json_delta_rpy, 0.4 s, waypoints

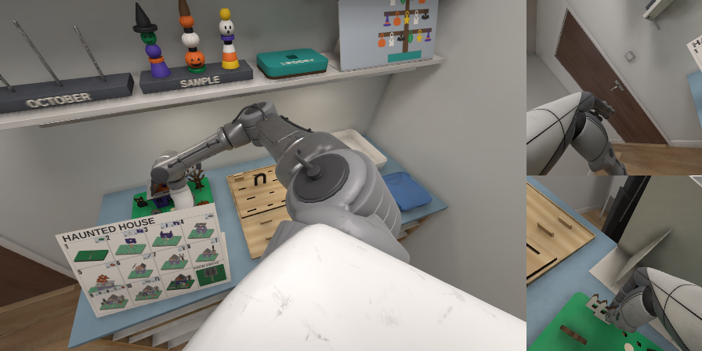R 562 -296 877, 17 -14 -98, -77 59 -22, 0, tips 17 43 134, 18 59 135, 7 49 67, -11 47 60. L 521 355 1042, 46 0 -89, -89 0 -46, 104, tips 9 10 133, 25 -112 135, 6 -113 135, -11 -113 131. Base. Head -58 47. Camera 98 -67 1570, 36 -58 -73, -85 -53 0

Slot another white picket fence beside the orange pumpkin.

{"right": {"position": {"x": -0.7, "y": -0.9, "z": -3.8}, "rotation": {"roll": 0.0, "pitch": -0.3, "yaw": 0.1}, "thumb": {"thumb_x": 3.8, "thumb_y": 31.1, "thumb_z": -15.5}, "index": {"index_x": 6.5, "index_y": -30.4, "index_z": -16.7}, "middle": {"middle_x": 0.0, "middle_y": 0.0, "middle_z": -0.2}, "ring": {"ring_x": 0.0, "ring_y": 0.1, "ring_z": 0.0}}, "left": {"position": {"x": -0.4, "y": -0.3, "z": 0.0}}, "base": {"forward": -0.1, "left": 0.0, "turn_left": 0.0}}
